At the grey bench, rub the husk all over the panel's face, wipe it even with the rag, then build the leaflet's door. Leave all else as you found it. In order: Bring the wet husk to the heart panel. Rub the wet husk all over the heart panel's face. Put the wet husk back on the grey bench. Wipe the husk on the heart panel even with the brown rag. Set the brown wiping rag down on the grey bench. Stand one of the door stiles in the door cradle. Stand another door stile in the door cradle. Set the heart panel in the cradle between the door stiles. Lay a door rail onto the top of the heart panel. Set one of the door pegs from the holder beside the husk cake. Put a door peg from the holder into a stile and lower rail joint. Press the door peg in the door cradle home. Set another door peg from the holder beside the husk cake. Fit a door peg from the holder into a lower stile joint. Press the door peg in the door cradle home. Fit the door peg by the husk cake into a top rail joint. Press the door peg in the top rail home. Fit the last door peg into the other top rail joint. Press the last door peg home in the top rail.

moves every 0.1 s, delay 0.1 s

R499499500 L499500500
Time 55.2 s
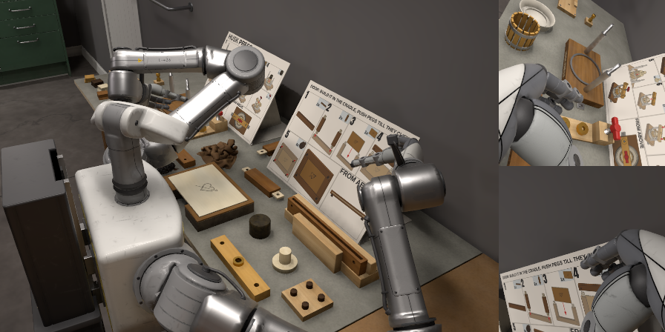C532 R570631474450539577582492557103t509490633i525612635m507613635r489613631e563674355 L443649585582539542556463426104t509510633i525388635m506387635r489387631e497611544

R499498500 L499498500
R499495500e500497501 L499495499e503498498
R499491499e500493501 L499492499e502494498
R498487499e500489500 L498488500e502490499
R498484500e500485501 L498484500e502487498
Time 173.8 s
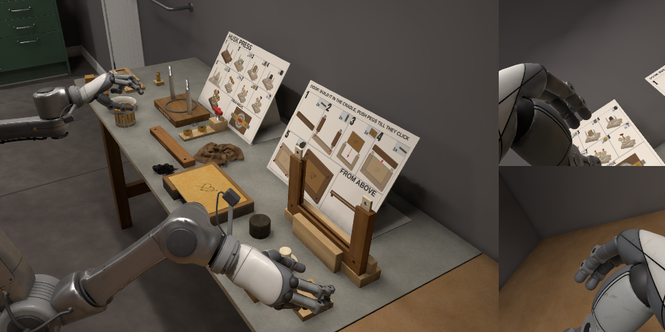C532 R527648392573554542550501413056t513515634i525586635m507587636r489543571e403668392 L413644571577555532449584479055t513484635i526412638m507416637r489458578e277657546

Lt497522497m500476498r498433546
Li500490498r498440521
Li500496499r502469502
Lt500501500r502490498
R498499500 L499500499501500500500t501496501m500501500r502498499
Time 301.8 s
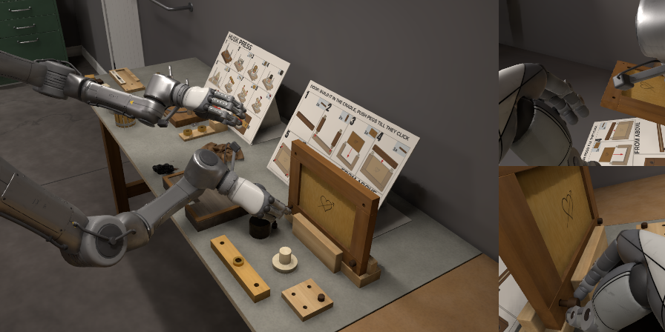C532 R522683489569564533548493413002t516537634i517564635m507548571r489546562e422655426 L490639526587549496470559575054t513484634i525414635m506414635r489413631e356628571

hold
R500499499
hold
hold
hold
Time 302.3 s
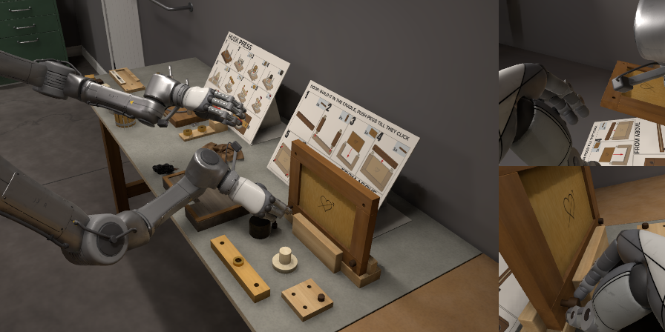C532 R523683489569564533548493413002t516537634i517564635m507548571r489546562e423655426 L490639526587549496470559575054t513484634i525414635m506414635r489413631e356628571

hold
R502499501
R504499502
Rt502507498r500500501
hold
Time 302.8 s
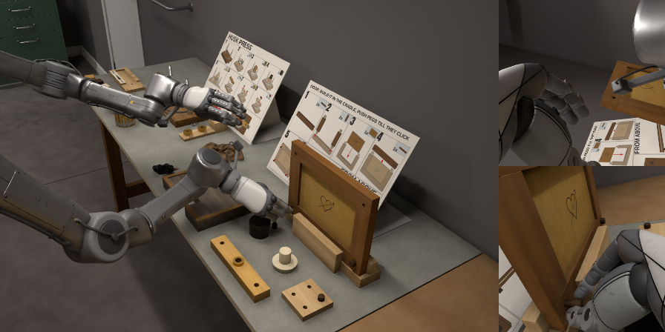C532 R524683489569564533548493412002t516537634i517564635m507548571r489546563e423654427 L490639526587549496470559575054t513484634i525414635m506414635r489413631e356628571

hold
R502499501t502506498
R504499502
Ri501493498
hold
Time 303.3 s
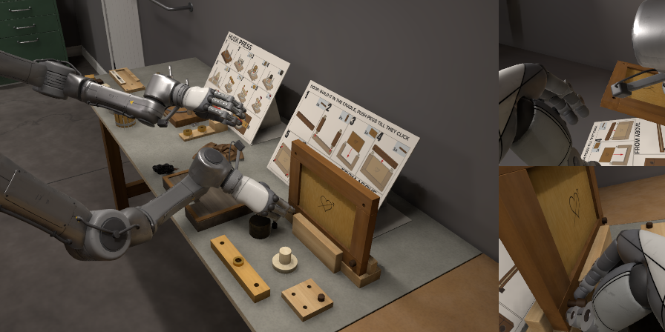C532 R525683490569564533548493413000t517538634i518562635m507548571r489546563e424654428 L490639526587549496470559575054t513484634i525414635m506414635r489413631e356628571

Rt501507499i501495499
Rt500506498i500497499m500500499r500500499
Rt500507498i500497499m500500498r500500498
Rt500508497i500495498
Rt500508498i501494498m500501498r500501498
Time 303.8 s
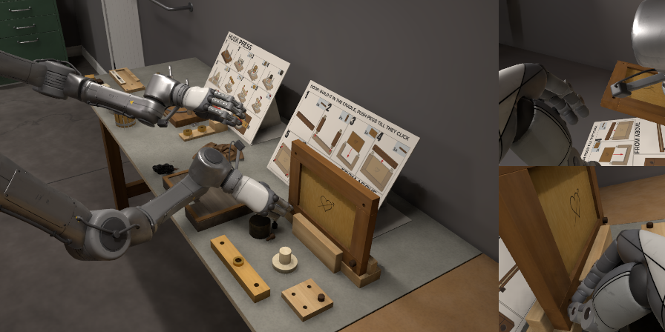C532 R525683490569564533548493413000t517543633i518556633m507548569r489546562e424654428 L490639526587549496470559575054t513484634i525414635m506414635r489413631e356628571

Rt500509497
Rt500509497
Rt500509497i501494498
Rt500509497
Rt501508497i501495498
hold
hold
hold
Rt501507497
hold
Ri501496498
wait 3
R494496495 L512509506505498500500
R486492491t501505498i500498499m500499501r500499501 L524518514511497499500
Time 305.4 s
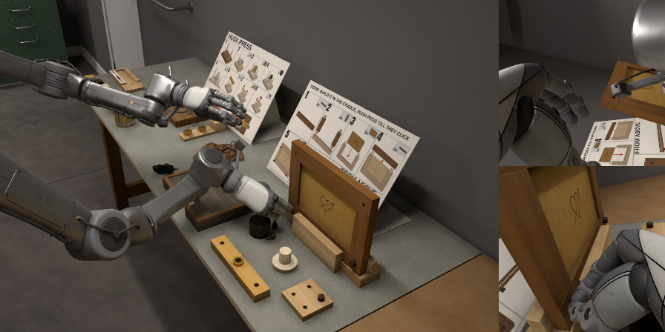C532 R525683490569564533548493413000t518543632i519555633m507549568r489547560e423654427 L491640526587549496470559575054t513484634i525414635m506414635r489413631e358628571

R483487489t500497500i499506501m499501504r500498505 L528522515513496499500
R483481488t498489502i498512502m499499509r500497508 L527522515513496500500
R486479486496497503500t498488502i498513502m500499506r500499506e500504484 L528521516513496499500
R492481484492493506500m500499504r500499506e510499479 L526520515512496499500
R501489480487489509500m500500502e516495476 L515512508507497500500
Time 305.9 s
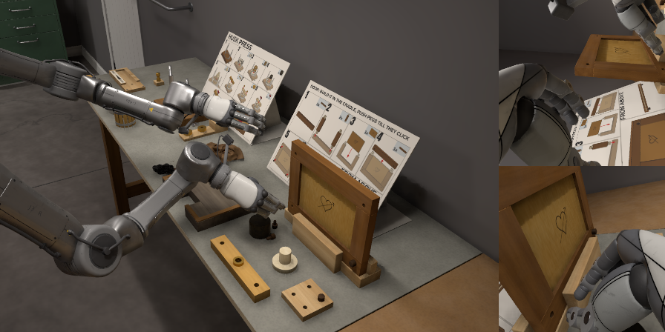C532 R517675484566567533551491415008t516533634i517568635m507548576r489544568e422658417 L506652536587546514465541585054t513484634i525414635m506414635r489413631e370626562

R508496477482485512500t500499500m500500502e519491476 L504503502
R510498476481482514500m500500502e520489475 L499499500
R510498477481480513500m500500502e521488474
R510499477482479512500e521487473
R510500476482479511500i500499500m500499501e520485473
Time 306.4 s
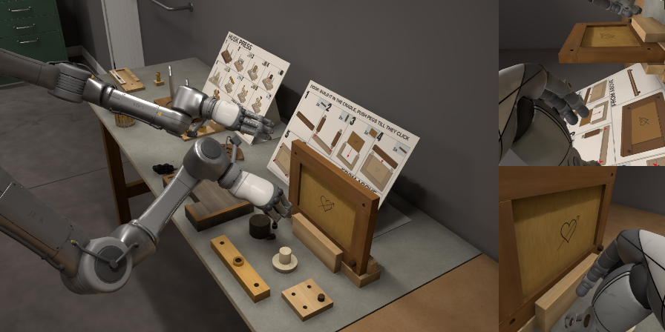C532 R521674471540589523577481440011t515531634i517570635m507548579r489543571e432653403 L509654538587546517464537585054t513484634i525415635m506414635r489413631e371627561

R510500476482478509500t500501500m500499501e519483472
R510500476483477508500e519481471
R509500476484477507500e517480470
R509500476484476506500
R508501476484476504500
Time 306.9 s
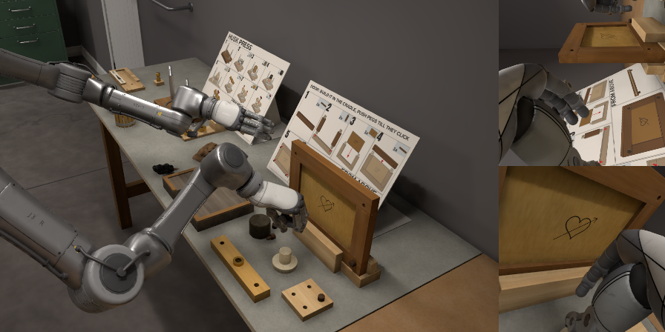C532 R526676458520598504597481484009t516532634i517570635m507547580r489543571e441643386 L509654538587546517464537585054t513484634i525415635m506414635r489413631e371626561

R508501476485475503500
R508501476485475501500
R508500475485475500500
R507501475485475498500
R506501475485475497500
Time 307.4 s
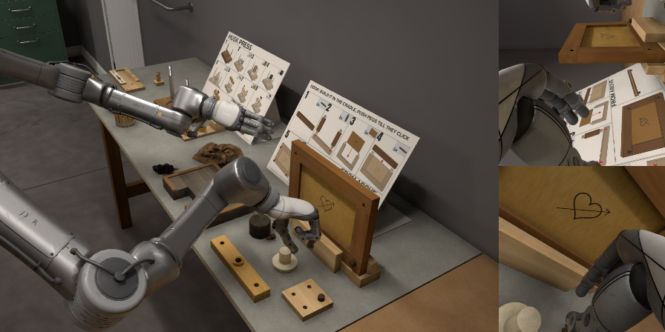C532 R531677444520596483593487534009t516532634i517570635m507547580r489543571e445632370 L509654538587546517464537585054t513484634i525415635m506414635r489413631e371626561

R506502476485475495500e504477474
R506502475485475494500e503477475
R505503475485476492500e500480477
R505503475486477491500
R505505477487479491500
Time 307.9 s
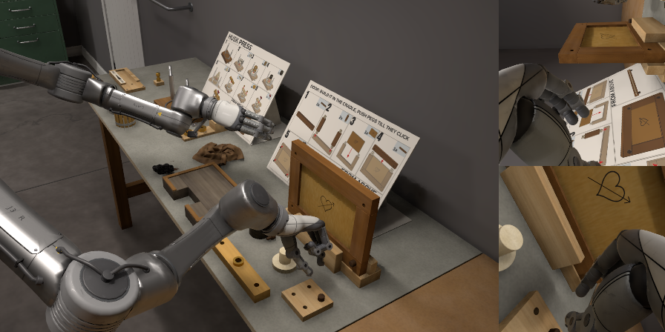C532 R536678430542586470566494575009t516532634i517570635m507547580r489543571e445620355 L509654538587546517464537585054t513484634i525415635m506414635r489413631e371626561

R504509481488483492500
R501518489493490495500
R500522497
R499515500
hold
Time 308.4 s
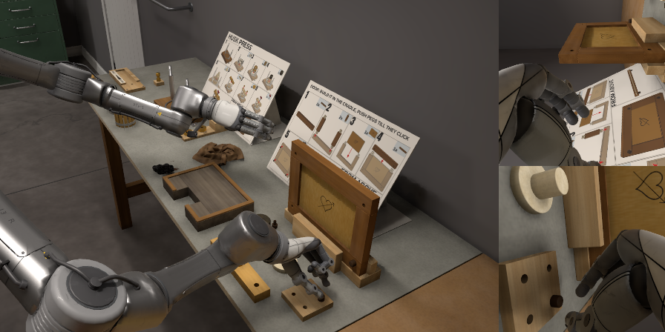C532 R538686423556577469549500587009t516532634i517570635m507547580r489543571e443622353 L509654538587546517464537585054t513484634i525415635m506414635r489413631e371626561

hold
hold
hold
R499499501
R499498502 L498499501
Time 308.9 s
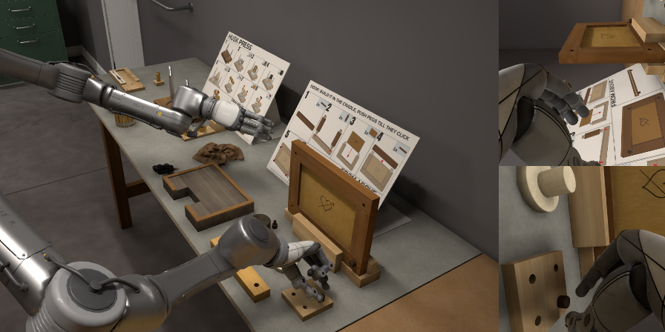C532 R538687423556577469549500587009t516532634i517570635m507547580r489543571e443623353 L509654538587546517464537585054t513484634i525415635m506414635r489413631e371626561

hold
R498498501
hold
hold
R498502500
R498505500
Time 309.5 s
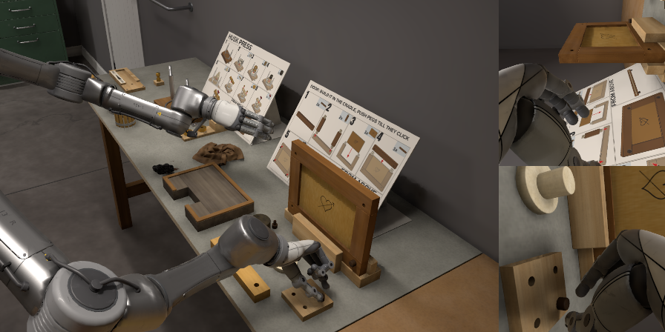C532 R538687423556577469549500587009t516532634i517570635m507547580r489543571e443623354 L509654538587546517464537585054t513484634i525415635m506414635r489413631e371626561

R498507500
R498506500499499500500
R498503500
hold
R498499501
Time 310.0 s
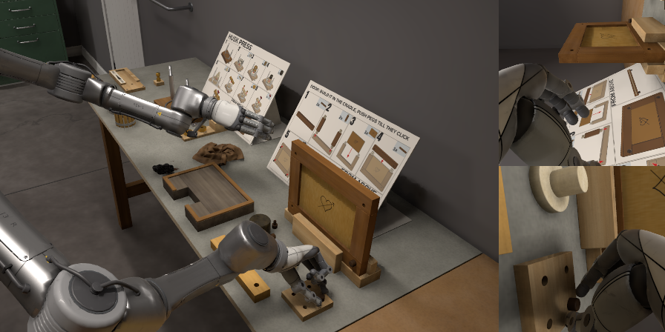C532 R538690423556577469548500587009t516532634i517570635m507547580r489543571e442624354 L509654538587546517464537585054t513484634i525415635m506414635r489413631e371626561

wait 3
R499498500
Rt500502500i500497499
Rt501506499i501492498m500500497r500500497
R499498500t500508498i501490498m500500496
Rt499498501i499503501m500500501r500500501
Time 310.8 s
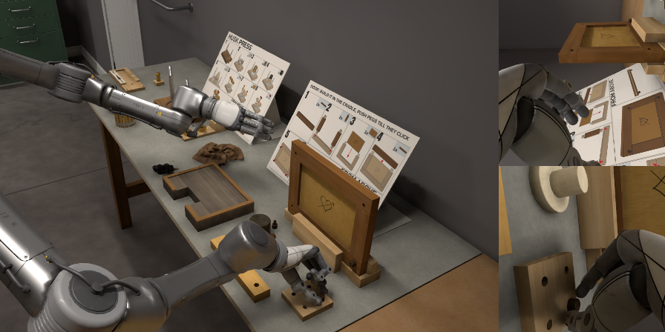C532 R538690423556577469548500587004t516536633i517565634m507547578r489543570e442624354 L509654538587546517464537585054t513484634i525415635m506414635r489413631e371626561

Rt499495501
Rt499495501i499506501
Rt500501500i500499500
Rt501506500i501495500
hold
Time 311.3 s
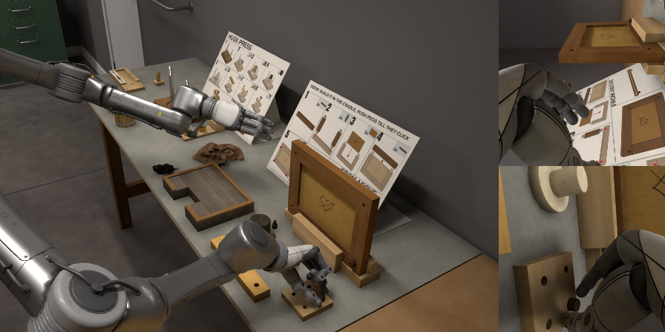C532 R538690423556577469548500587008t516533634i516568636m507547580r489543571e442624354 L509654538587546517464537585054t513484634i525415635m506414635r489413631e371626561

Rt501505500i501495500
Rt500499500i500494500
Rt500504499i500495499
Rt501510497i501492497m500500497r500500497
Rt501511497
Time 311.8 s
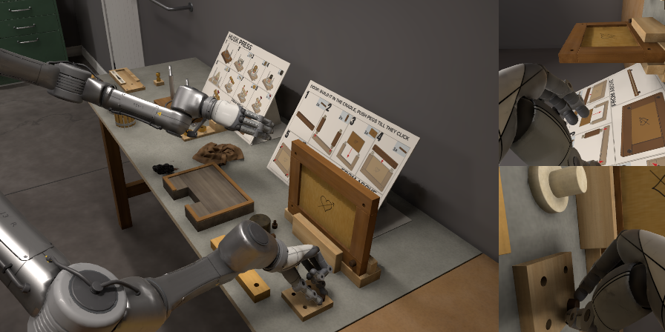C532 R538690423556577469548500588003t516536635i517563636m507547580r489543571e442624354 L509654538587546517464537585054t513484634i525415635m506414635r489413631e371626561

Rt501507498i501496498m500500496r500500497
Rm500500497r500500497
Rt500505498m500500497r500500497
Rt500505499m500500497r500500497
hold
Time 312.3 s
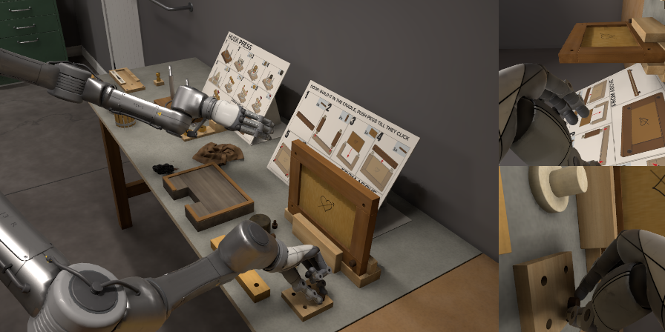C532 R538690423556577469548500587002t516537634i517564635m507547575r489543566e442624354 L509654538587546517464537585054t513484634i525415635m506414635r489413631e371626561

R498498500t500505499m500501497r500501498
R498493500
R499488500
R499483500
R498481501501501499500
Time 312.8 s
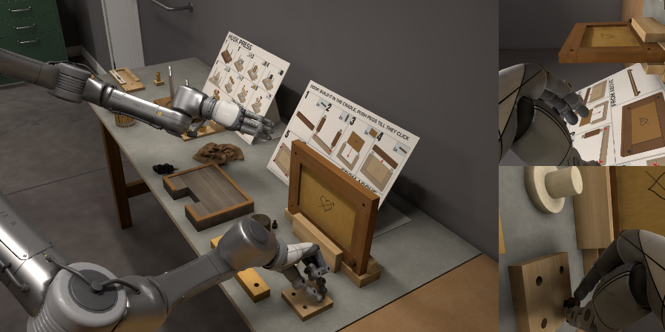C532 R538687423556577469548500587003t516537634i517564635m507548571r489544564e443622353 L509654538587546517464537585054t513484634i525415635m506414635r489413631e371626561

R496478507506505499500
R494477513511510500500
R492480520517515500500t500506498i500494498r500501500
R491485524521518499500t501507498i501493498m500500499r500501499
R490489525522519499500t500509497i501492497m500500498r500501498e488534521
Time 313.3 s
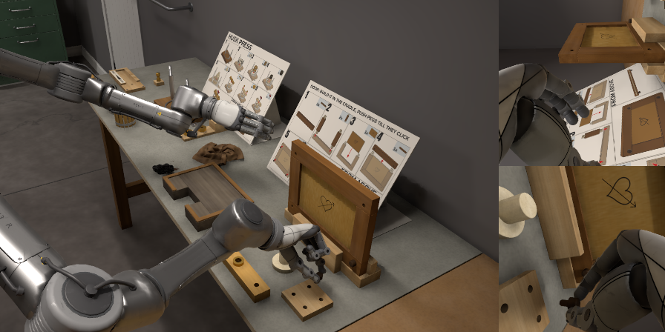C532 R535677430552582476563483576002t516537634i517564635m507548571r489545563e440628355 L509654538587546517464537585054t513484634i525415635m506414635r489413631e371626561

R490490526522520499500t501510497i502491497m500500498e487535525
R490492526522520499500t501511497i502489497m500500498r500501498 L498498500
R490493526522520498500t501512496i502488496
R489494526523520498500t501512496
R489495526523520498500t501512496
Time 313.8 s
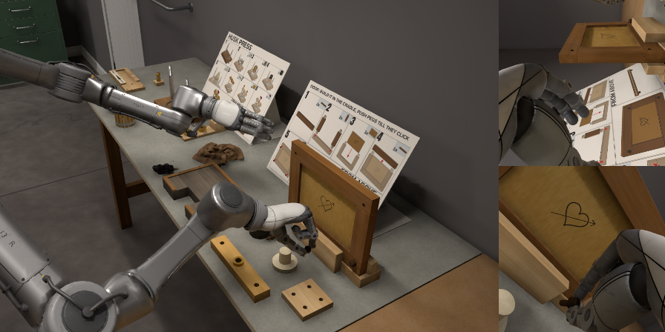C532 R530673444546588494584459536002t516538634i517564635m507548569r489546561e431647370 L509654538587546517464537585054t513484634i525415635m506414635r489413631e371626561

R489497526522519499500t501512496
R489498526522519499500t501512496m500501499e482524544
R488499526522520499500t501512496e482521545
R488500526522520498500t501512496e482518547
R488501526522520498500t501512496e482515548
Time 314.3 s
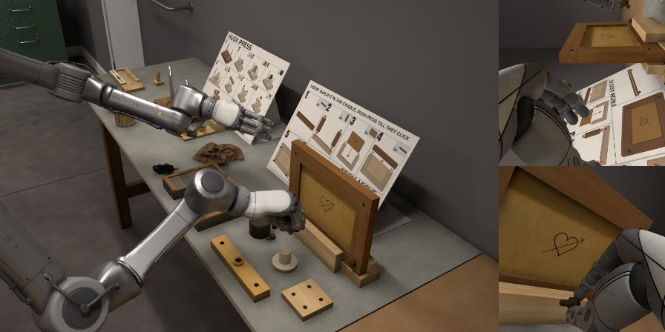C532 R525671459549586515587453485002t516538634i517564635m507549568r489546561e420660392 L509654538587546517464537585054t513484634i525415635m506414635r489413631e371626561

R488502527523520499500t501512496e483511548
R488503527523520499500t501512496e490505541
R488504527522519499500t501512496e501498530
R489505527522519499500t501512496e509493523
R489506527522519499500t501512496e512491522
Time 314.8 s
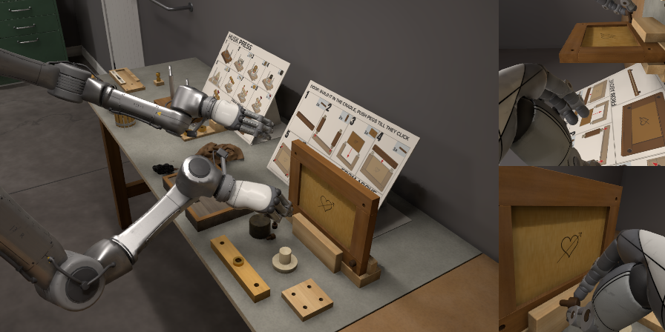C532 R519673473558575530572469438002t516538634i517564635m507549568r489546561e416662410 L509654538587546517464537585054t513484634i525415635m506414635r489413631e371626561

R490508525521519500500t501512496e508492526
R492510523520517500500t501512496e500494531
R499513518513510500500t501512496
R506516511505504500500t501512496
R510513506t501511497i501490497
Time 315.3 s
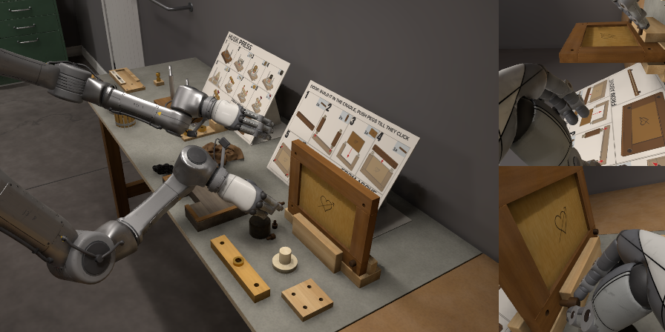C532 R518679486568564536551493415002t516538634i517564635m507549568r489546561e417659422 L509654538587546517464537585054t513484634i525415635m506414635r489413631e371626561

R509509505t501512496i502489496
R505504503t501512496 L499499499
Rt500510497i501490497
Rt500506498i500494498
Rt500505499i500495499m500499501r500500501
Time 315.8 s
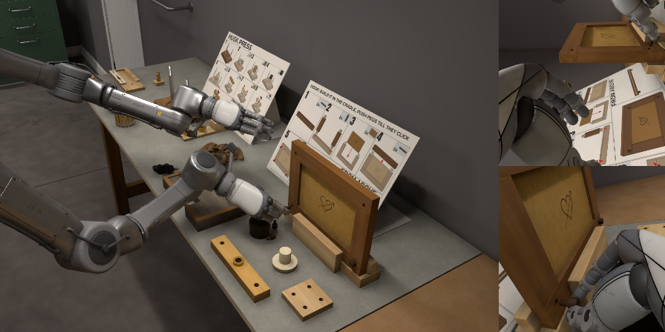C532 R521683488568564535551493414002t517538634i518564635m507549568r489546561e419658424 L509654538587546517464537585054t513484634i525415635m506414635r489413631e371626561

Rt500505499m500499502r500499502
Rt500505499m500499503
R500499499
hold
R499499499
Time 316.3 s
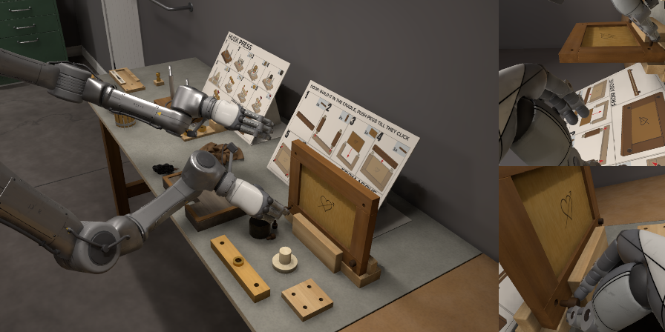C532 R521683487568564535551493414002t516537634i517564636m507548571r489545562e419658424 L509654538587546517464537585054t513484634i525415635m506414635r489413631e371626561

R499499499
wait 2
R501499500
R502499501
R502499502
R502499502
hold
